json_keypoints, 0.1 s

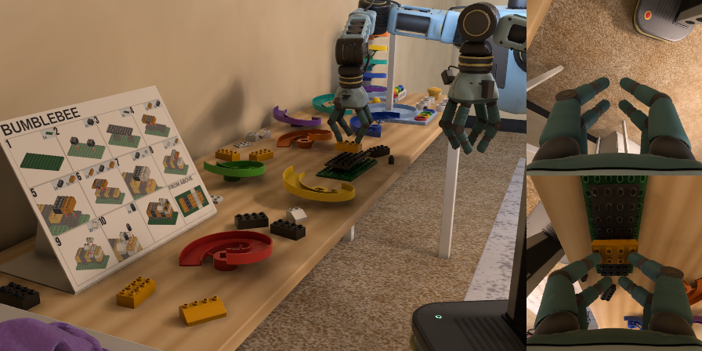R 425 -92 90, -8 -12 -99, 84 -55 0, 35, tips 19 -24 131, 19 26 131, -19 13 129, -19 -11 128. L 308 391 190, -1 0 -100, -97 -26 1, 13, tips 18 15 131, 19 -14 131, -19 -14 131, -19 14 131. Base. Camera 774 1525 492, -7 -95 -30, -100 7 0
{"right": {"points": [434.2, -78.1, 208.8, 402.3, -77.0, 90.0, 447.9, -107.0, 90.0], "thumb": [18.6, -24.4, 131.0], "index": [18.6, 26.3, 131.5], "middle": [-18.6, 13.3, 128.7], "ring": [-18.6, -10.7, 128.0]}, "left": {"points": [309.1, 391.1, 310.1, 292.1, 387.1, 190.2, 323.7, 395.5, 189.9], "thumb": [18.3, 14.9, 131.3], "index": [18.6, -14.1, 131.1], "middle": [-18.6, -14.0, 131.3], "ring": [-18.6, 14.4, 131.4]}, "base": [0.0, 0.0, 0.000]}

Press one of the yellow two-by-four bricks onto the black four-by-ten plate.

{"right": {"points": [433.0, -79.9, 202.7, 408.5, -81.1, 83.6, 441.5, -102.8, 83.5], "thumb": [18.6, -17.6, 129.1], "index": [18.6, 15.1, 128.5], "middle": [-18.6, 13.2, 128.8], "ring": [-18.6, -10.8, 127.9]}, "left": {"points": [309.2, 390.9, 310.1, 291.9, 386.9, 190.3, 323.9, 395.5, 190.0], "thumb": [18.3, 14.8, 131.6], "index": [18.6, -13.8, 130.4], "middle": [-18.6, -13.7, 130.8], "ring": [-18.6, 14.8, 131.6]}, "base": [0.0, -0.1, 0.000]}
